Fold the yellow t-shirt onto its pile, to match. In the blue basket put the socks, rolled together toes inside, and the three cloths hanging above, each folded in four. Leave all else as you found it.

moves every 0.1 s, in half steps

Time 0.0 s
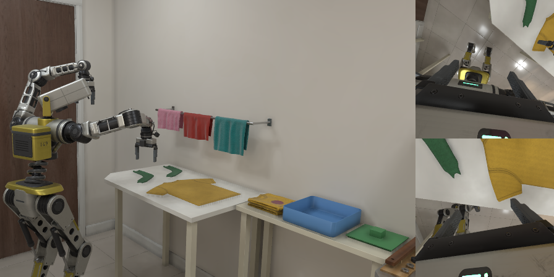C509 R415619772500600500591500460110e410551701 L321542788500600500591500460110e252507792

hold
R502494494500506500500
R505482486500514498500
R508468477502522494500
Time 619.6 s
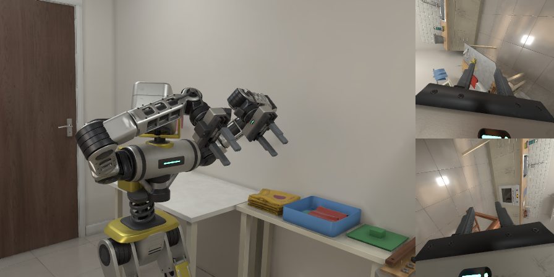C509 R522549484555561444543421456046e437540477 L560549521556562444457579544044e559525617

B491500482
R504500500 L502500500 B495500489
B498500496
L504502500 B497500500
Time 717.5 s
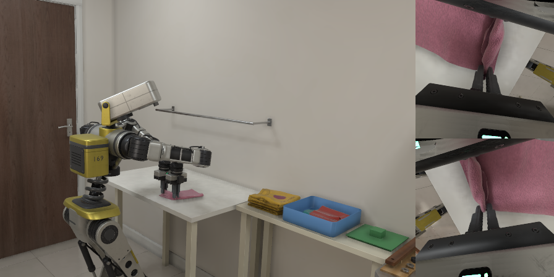C509 R464657726499600499571501570011e498588664 L445658744499600499429499430008e388570773

R508508507 L508504507502500498500
hold
R502504500
hold
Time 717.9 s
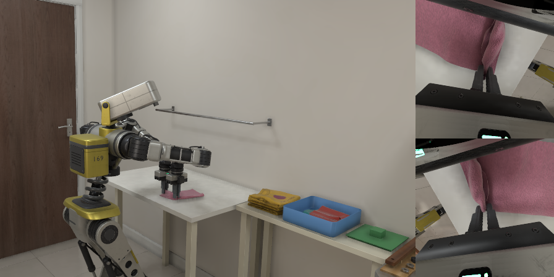C509 R464658726500600499571501570011e498589665 L446658745500600500429500430008e389570773

R502504500502500498510 L500502500500500500510
R502504500502500498506 L500502500500500500506
hold
R500502500500500500503
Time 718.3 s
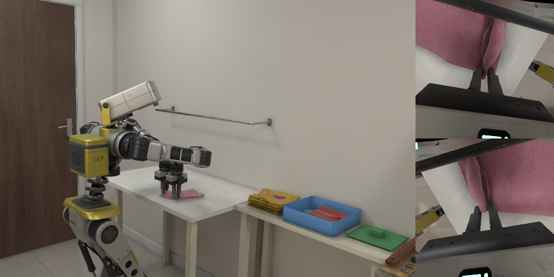C509 R464658727500600500571499570018e498589664 L446658745500600500429500430014e389570773

L500502500500500500503
L500504500
R500502500500500500505 L500506500500500500503
L500506500
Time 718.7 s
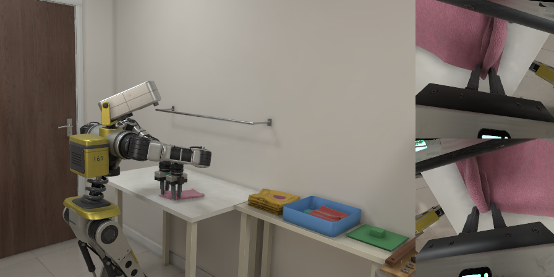C509 R464659726500600500571500571027e498589664 L446659745500600500429500430020e389571773

R500502500500500500506 L500506500500500500504
R500502500
R500502500500500500506 L500504500500500500504
R500502500
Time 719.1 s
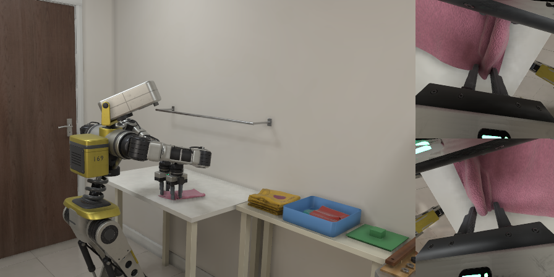C509 R465659726500600500571500570039e498589664 L446660745500600500429500430028e389571773

R500504500500500500506 L500504500500500500504
hold
R500502500498500500506 L500504500500500500504
hold
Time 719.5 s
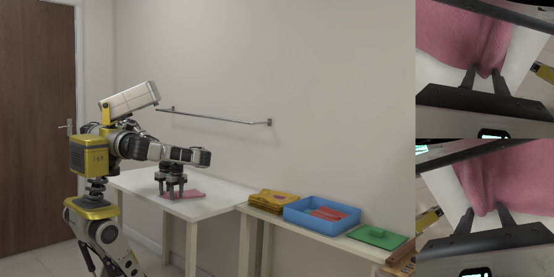C509 R464659726500600500571500570051e498589664 L446660745501600500429500430035e389571773

R500502500500500500506 L500504502500500500504
hold
R502504500500500500505 L500504500500500502505
hold
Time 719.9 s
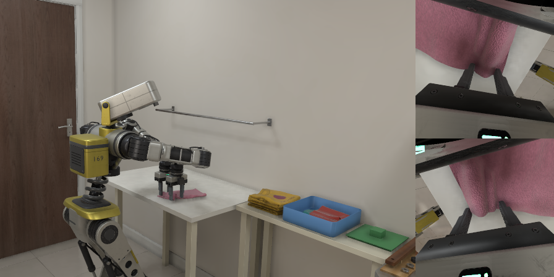C509 R465659726501600500571499570062e498589664 L446660745500600500429500430044e389571773

R500502500500500502504 L500504500500500500503
R500502500
hold
hold
R500492500 L498490500
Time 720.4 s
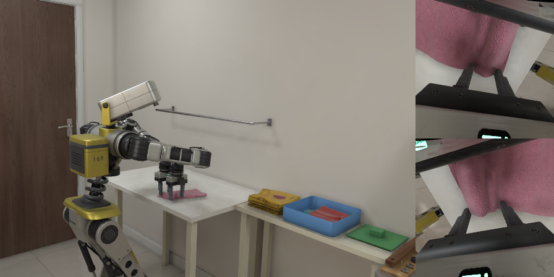C509 R465659726500600500571500571066e498590664 L446660745500600500429500430047e389571773

R500480500 L498476502
R500468502 L500464502
R502462504500502500494 L502460502500502502500
R510464507500508500500 L513464509500508502500
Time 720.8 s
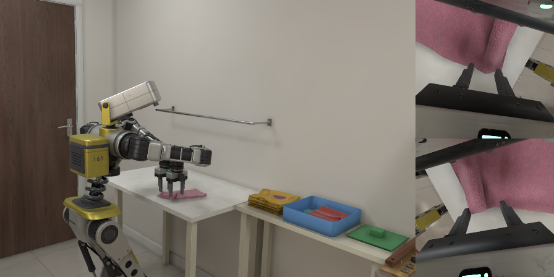C509 R465654727500600500571500570060e499587664 L446653745500600500428500430047e388568774

R517472509500512500494 L525472518500512500500
R521482512498512500500 L529482520500512500500
R519488511498510500494 L525492516500508500500
L515498509
